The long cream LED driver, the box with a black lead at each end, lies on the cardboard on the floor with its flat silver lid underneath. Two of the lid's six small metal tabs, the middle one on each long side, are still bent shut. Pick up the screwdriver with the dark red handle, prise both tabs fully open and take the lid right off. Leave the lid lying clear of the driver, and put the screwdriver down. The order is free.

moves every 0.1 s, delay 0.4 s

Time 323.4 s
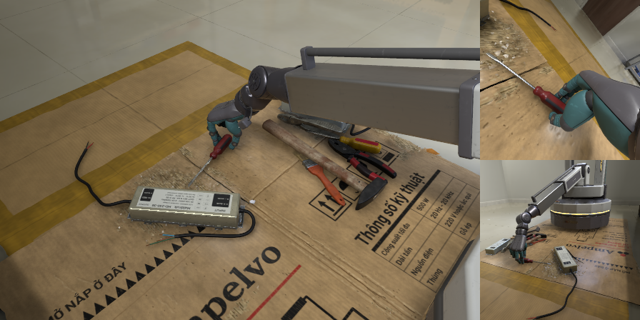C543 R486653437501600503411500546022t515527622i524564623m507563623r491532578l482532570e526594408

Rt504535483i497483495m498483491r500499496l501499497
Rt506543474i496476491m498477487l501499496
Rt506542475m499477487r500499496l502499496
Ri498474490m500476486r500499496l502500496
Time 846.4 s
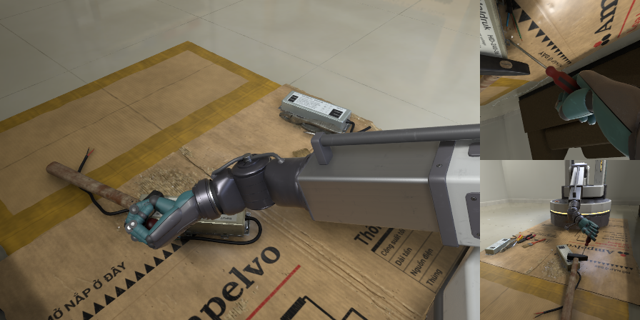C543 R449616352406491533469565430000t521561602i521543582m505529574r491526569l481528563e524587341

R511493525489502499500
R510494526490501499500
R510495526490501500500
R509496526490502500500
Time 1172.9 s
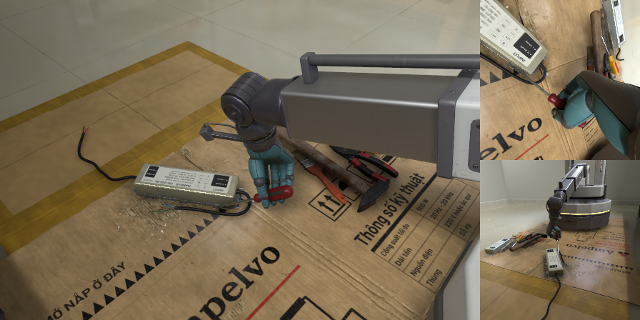C543 R510639377509582443535551578008t514535621i520559622m505555622r488554618l472554607e518575368

R499500502501501499500
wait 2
R501500500500501500500
hold
R500500500
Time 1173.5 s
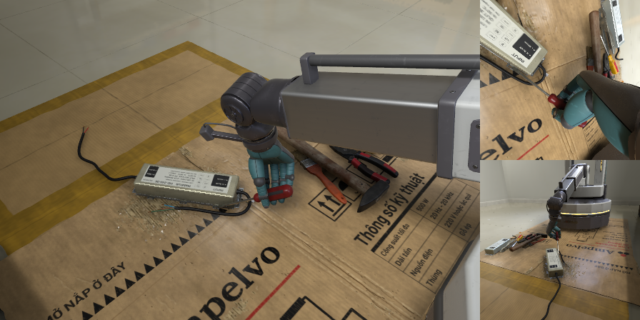C543 R510639377509582444537550579007t514535621i520559622m505555622r488554618l472554607e517575368

hold
Rt506522490i500488496
hold
hold
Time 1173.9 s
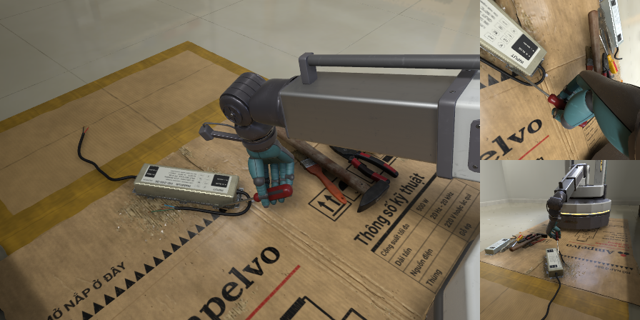C543 R510639377508582444538550578007t514535621i520559622m505555622r488554618l472555607e517575368

hold
hold
R500499500
R500498501
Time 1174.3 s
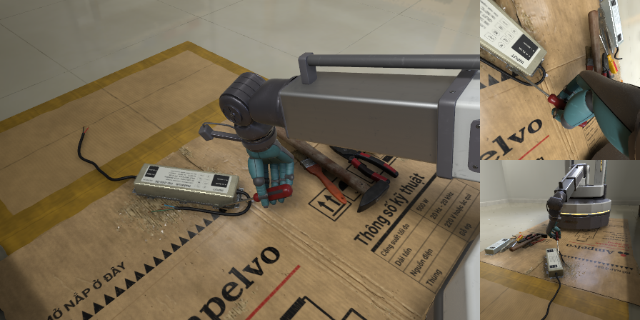C543 R510639377508582444537550578007t514535621i520559622m505554622r488554618l472555607e517575368

hold
R501499501
R501500502
hold
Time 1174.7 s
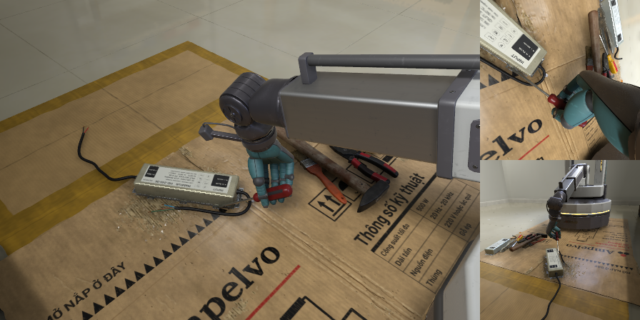C543 R510639377508582444537550578007t514535621i520559622m505554622r488554618l472555607e517575368

hold
Rm500498499l499499500
hold
hold
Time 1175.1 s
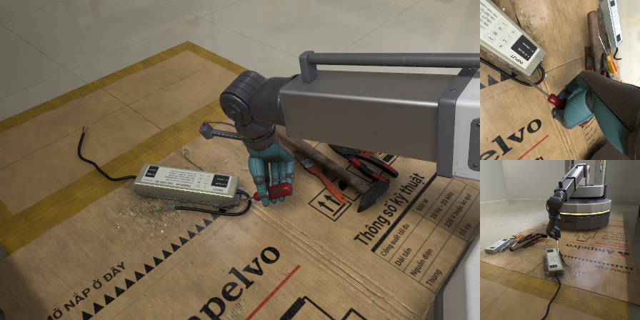C543 R510639378508582444537550578007t515535621i520559622m505554622r488554618l472555607e517575368

hold
hold
Rt503521491m500499500l501500500
hold
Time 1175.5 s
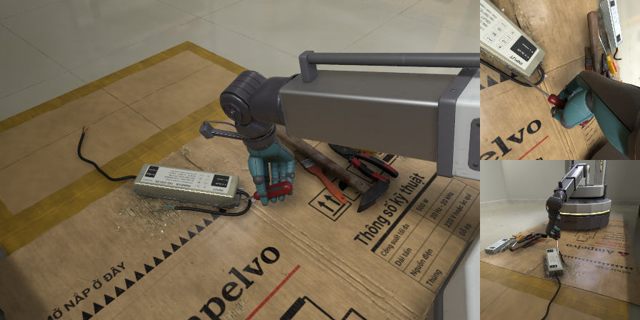C543 R510639378508582444538550578006t517535621i520558622m505554622r488554618l471554607e517575368

hold
R498497500500500497500
R496495500500500495500t502521491l502499500
R495494500500500494500
R495494500499500494500
R495494500499500494500
R495495500499501494500
R496497500500502496500
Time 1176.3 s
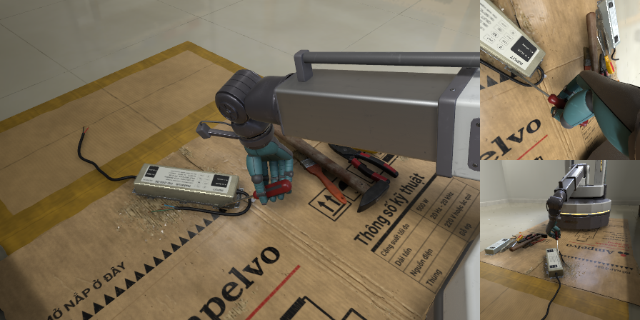C543 R509638378512582444540548578006t517536621i520558622m504554622r488554618l472554607e514574368

R498499501500503498500t501520491l500498500
R500499500500503499500
R501499500500503500500
R500500500500504500500
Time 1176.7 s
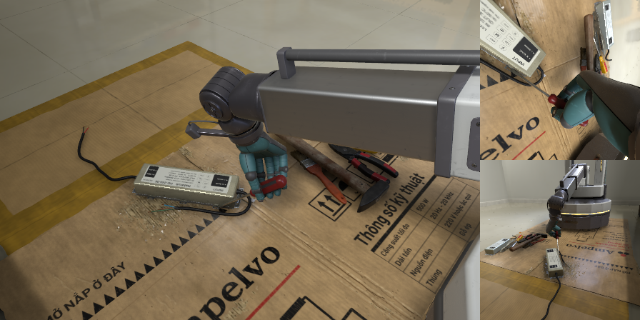C543 R507635378519580443545545577006t517536621i520558622m504554622r488554618l472554607e508574369

R500500501500504500500
R500500501500504500500
R500500500500504500500
R500500500
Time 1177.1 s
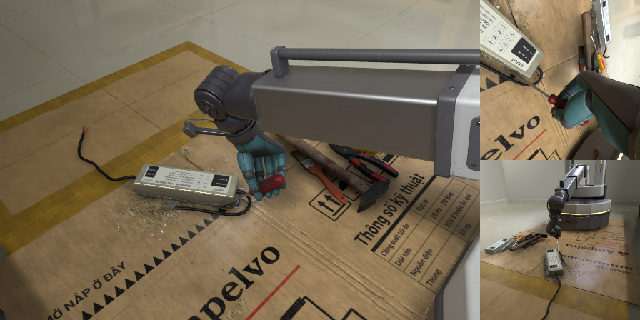C543 R507635378517580442548544576006t516535621i520558622m504554622r488554618l472554607e508574370

Ri500490497
hold
hold
hold
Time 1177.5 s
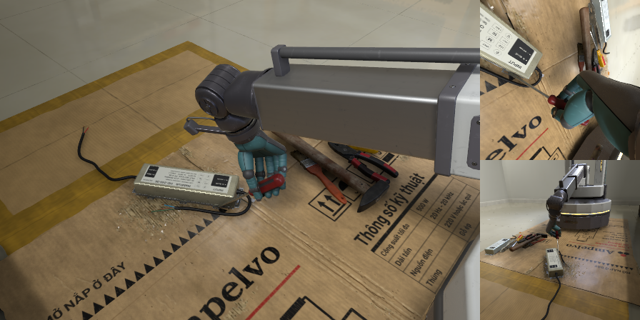C543 R507635377514580441552544573006t515535621i520557622m504554622r488554618l472554607e508574371

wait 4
R502502499504499501500
R504505497507498502500
R504506496509498503500
R504506496510497504500
R504506495510497504500i500492497
R505507495510497503500
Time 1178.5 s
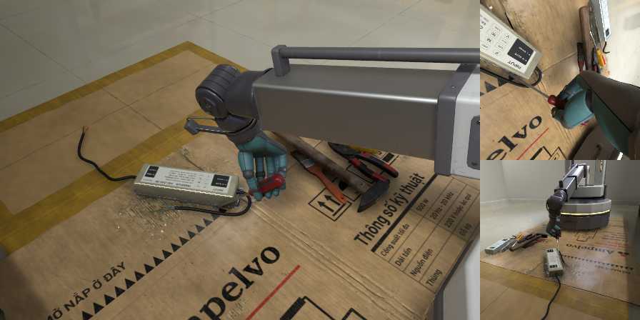C543 R508636377514582444551542575006t515535621i521557622m504554622r488554618l472554607e509574368

R505507495510497503500
R505506495510497503500
R504506495510497503500
R504507497510497504500
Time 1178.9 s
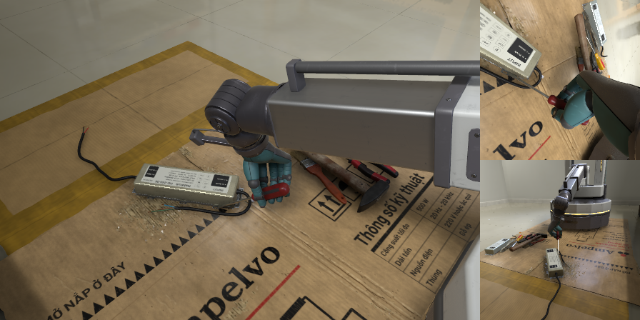C543 R509639376512589456545534582006t515535621i521557622m504554622r488554618l472555607e514576359

R503507498510497504500
R503506498510497503500
R503507498510497503500
R503507498510497504500
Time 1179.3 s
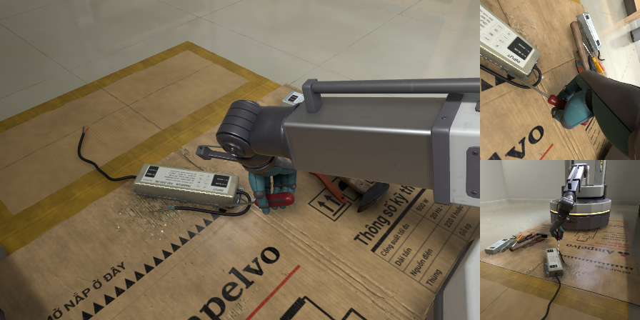C543 R511642374509595470540524589006t516535621i522557622m504554622r488554618l472555607e519578350

R503507498509497504500
R503507498509497503500
R503506499509497503500
R503505499507497502500
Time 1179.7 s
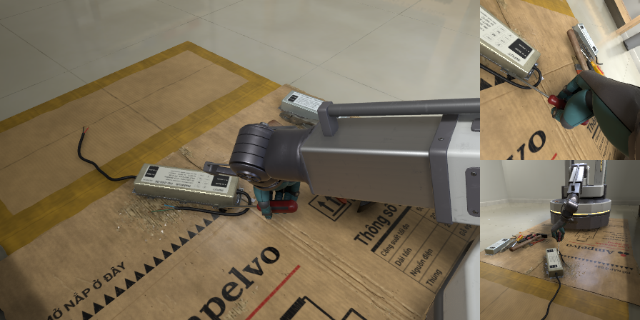C543 R512645374505599484534513593006t516535621i522557622m504554622r488554618l472555607e524582342

R502502500504499501500
hold
Rt502520492l502497499
hold
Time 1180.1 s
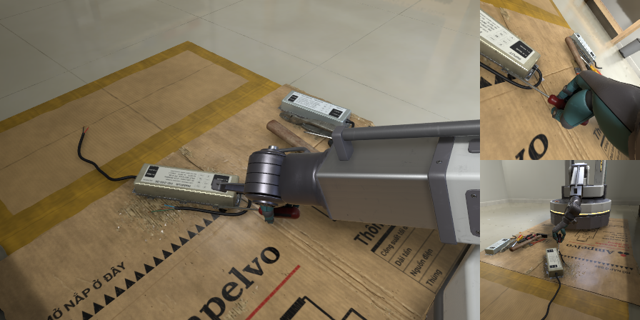C543 R513647374501600497529502596006t516535621i522557622m504554622r488554618l472554607e528586336

hold
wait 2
Rl501501500
hold
hold
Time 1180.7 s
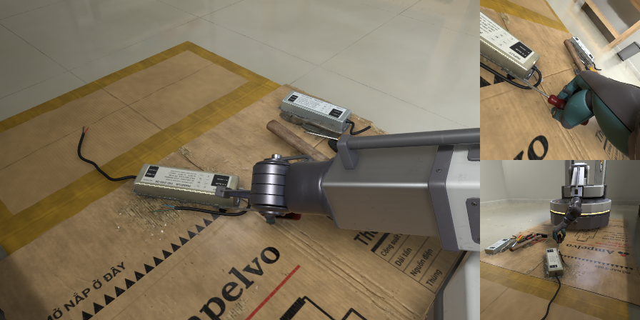C543 R513648374501600500529500596005t516535621i522557622m504554622r488554618l473556607e528586336

R501499498501500503500
R502498496502500506500
R504497496503499507500
R504497496503499507500
R506497497503500508500
R507497498504500509500t501516494i499494498m499500500l499500500
R508497499504500510500t501513496i499495499m500501500r500501500l499501500
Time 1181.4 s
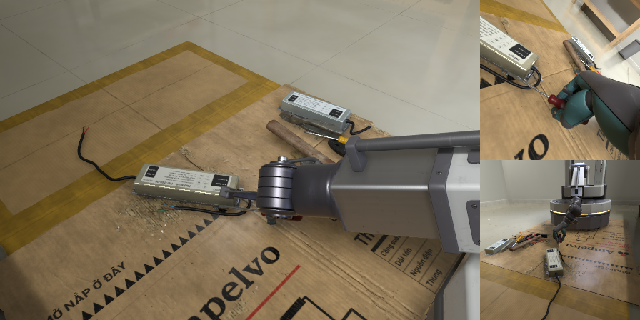C543 R514647373494600502528499596006t516536621i522558622m504554622r488554618l473556607e532586333

R508497499504500509500t501512496
R508497499504500509500i500493498m500499499l500501500
R508498499504500509500t501513495i500490497m500496499l500501500
R507498499504501508500
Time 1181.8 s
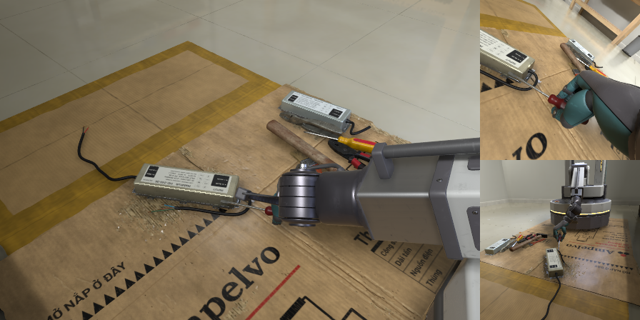C543 R516646372482598508528498596006t516536621i521559622m504555623r488554618l472557607e540586330

R506498499503501507500i499492498m500497500r500501500l500501500
hold
Rt501515495i499491498m500495498l501503500
hold
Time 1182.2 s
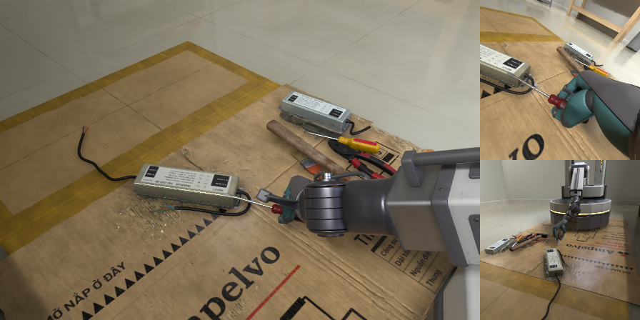C543 R519644372470594514529495596005t515536621i522558622m504555623r488555618l472558607e547586327

hold
Rt503515494r500501500l500502500
hold
Rl500503500
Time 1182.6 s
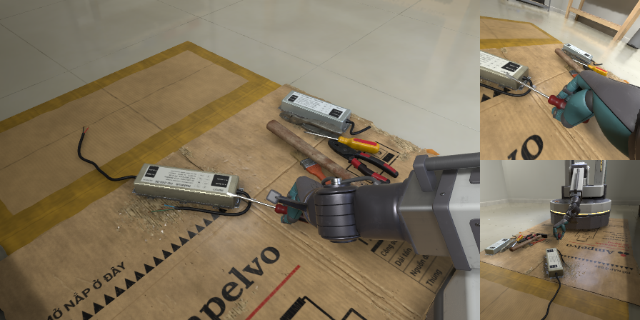C543 R520644372467593515529495595005t514536621i522557622m504554623r488556618l473561607e549587326

hold
hold
R502494507501501502500
R503489514501503503500r500501500l500502500
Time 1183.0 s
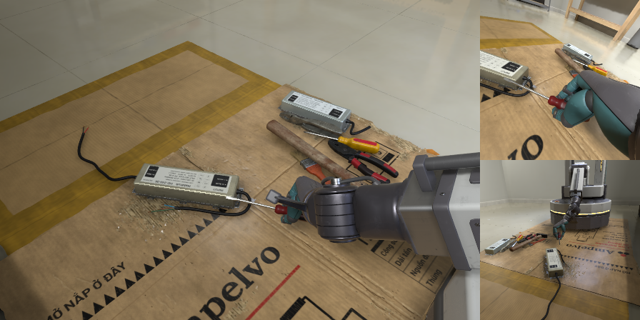C543 R520644372467593515529495595004t514536621i522557622m504554623r488557618l473563607e549587326

R504490520501506502500
R504495524500507501500t504516494m501496498
R504499527500508500500t504519492i499491497
R504501528500508499500t505521491i499489496m501495497
R504501528500508499500t505522490
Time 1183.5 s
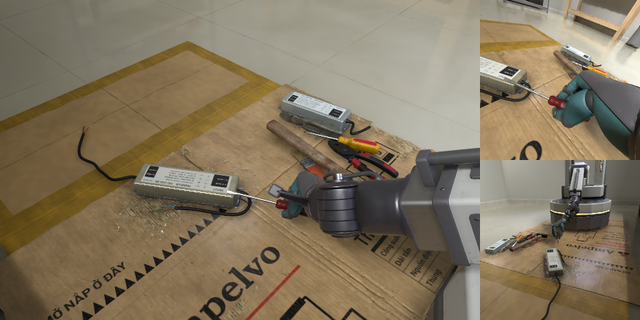C543 R520641376465592517532495595004t514536621i522557622m504554623r488557618l473565607e550584329

R504501528499508499500
R503501528499508499500t504520491
R503502527499508498500
R503505522498506496500
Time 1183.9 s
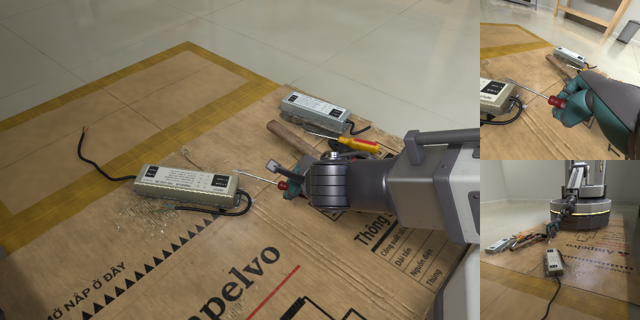C543 R522641387467592521543495590003t515537621i522557622m504553622r488558618l473566607e547585339

R502508517496505494500
R501510510495503493500
R500511504494501492500
R500512500493500491500
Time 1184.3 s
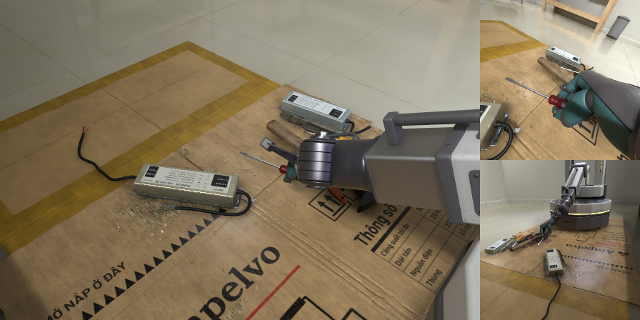C543 R524641398472593522552496585002t515538621i522557621m505553622r488558618l473566607e543586349

R500512500493500492500
R500512500495500494500
R500511500496500496500
R500511500
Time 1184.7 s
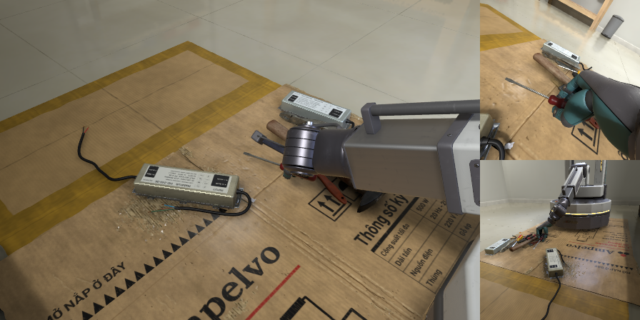C543 R525646402482597516555497584002t515538621i522557621m505553622r488558618l473566607e538588355

R500509500
R500505500
hold
Rt504516493i499491497
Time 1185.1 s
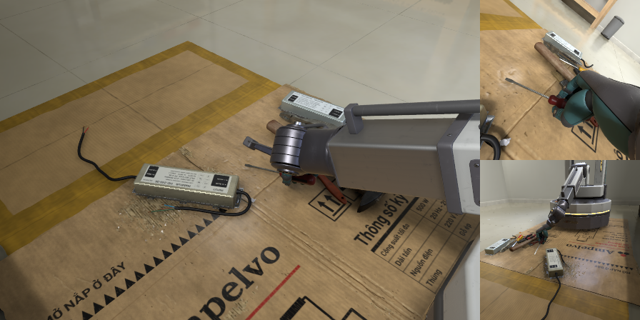C543 R525651401490599508555498584002t515538621i522557621m505553622r488558618l473566607e535591357

Rt503513495i499493498m500497499r500501500
hold
hold
hold
